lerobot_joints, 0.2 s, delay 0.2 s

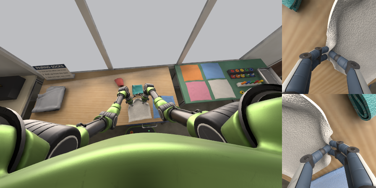R joints -14 16 47 28 -91 41, 443 -78 819, 2 -1 -100, 84 -55 2, 0, tips 0 -5 145, 12 9 147, -12 3 146. L joints -14 13 52 27 -93 42, 429 84 820, 2 1 -100, -84 -54 -3, 1, tips 0 9 146, 12 -9 148, -12 -10 147. Torso joints 839. Base. Head -5 66. Camera 92 -5 1821, 41 -4 -91, -9 -100 0
{"right_j1.pos": -14.3, "right_j2.pos": 16.1, "right_j3.pos": 47.3, "right_j4.pos": 27.7, "right_j5.pos": -91.4, "right_j6.pos": 41.1, "right_grip.pos": 0, "right_thumb_x.pos": 0.0, "right_thumb_y.pos": -4.6, "right_thumb_z.pos": 145.4, "right_index_x.pos": 11.5, "right_index_y.pos": 9.1, "right_index_z.pos": 147.0, "right_middle_x.pos": -11.5, "right_middle_y.pos": 3.2, "right_middle_z.pos": 145.7, "left_j1.pos": -14.1, "left_j2.pos": 12.7, "left_j3.pos": 52.4, "left_j4.pos": 27.3, "left_j5.pos": -93.0, "left_j6.pos": 41.5, "left_grip.pos": 1, "left_thumb_x.pos": 0.0, "left_thumb_y.pos": 8.8, "left_thumb_z.pos": 145.8, "left_index_x.pos": 11.5, "left_index_y.pos": -8.7, "left_index_z.pos": 147.6, "left_middle_x.pos": -11.5, "left_middle_y.pos": -10.1, "left_middle_z.pos": 146.9, "t1.pos": 838.8, "forward.pos": 0.0, "left.pos": 0.0, "turn_left.pos": 0.0, "pan.pos": -5.0, "tilt.pos": 65.9}

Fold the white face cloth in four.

{"right_j1.pos": -14.4, "right_j2.pos": 12.9, "right_j3.pos": 54.0, "right_j4.pos": 27.9, "right_j5.pos": -94.0, "right_j6.pos": 42.8, "right_grip.pos": 0, "right_thumb_x.pos": 0.0, "right_thumb_y.pos": 12.3, "right_thumb_z.pos": 136.3, "right_index_x.pos": 11.5, "right_index_y.pos": -6.8, "right_index_z.pos": 140.1, "right_middle_x.pos": -11.5, "right_middle_y.pos": -7.4, "right_middle_z.pos": 140.5, "left_j1.pos": -14.2, "left_j2.pos": 10.5, "left_j3.pos": 57.2, "left_j4.pos": 27.6, "left_j5.pos": -95.6, "left_j6.pos": 42.1, "left_grip.pos": 0, "left_thumb_x.pos": 0.0, "left_thumb_y.pos": -9.6, "left_thumb_z.pos": 137.2, "left_index_x.pos": 11.5, "left_index_y.pos": 6.6, "left_index_z.pos": 140.9, "left_middle_x.pos": -11.5, "left_middle_y.pos": 3.5, "left_middle_z.pos": 140.8, "t1.pos": 838.5, "forward.pos": -0.1, "left.pos": -0.1, "turn_left.pos": 0.0, "pan.pos": -4.9, "tilt.pos": 65.9}
